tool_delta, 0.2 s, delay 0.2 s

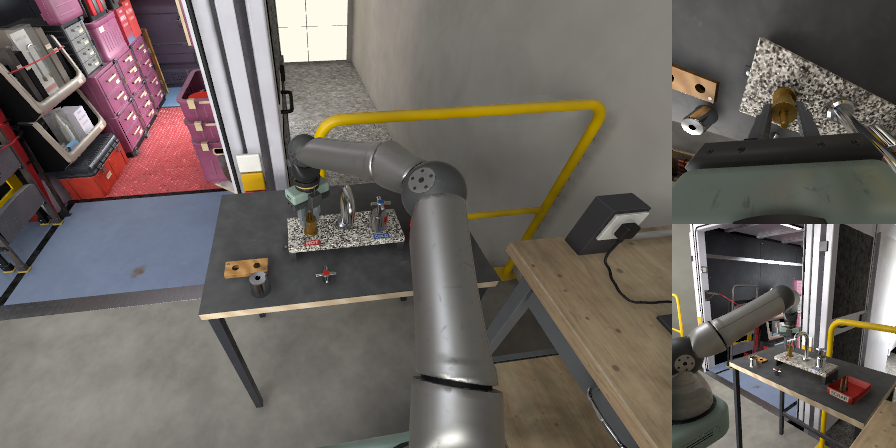R -75 626 664, 0 100 0, 80 0 60, 34. Base. Head -8 44. Camera 737, 0 70 72, 100 0 0

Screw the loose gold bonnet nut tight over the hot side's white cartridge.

R500500508500500500466 B500500500
